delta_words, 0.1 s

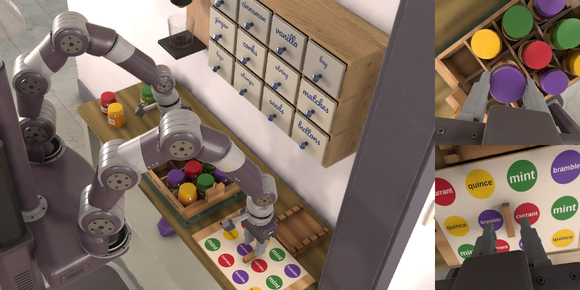R 154 1299 960, 0 100 1, 59 1 -81, 36. L -56 1228 1282, 24 97 -4, -15 0 -99, 47. Base. Camera 1357, 3 70 72, 100 -4 0

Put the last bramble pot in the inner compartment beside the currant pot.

R right 0 L down 1 tipaway 0 close 10 B500500500
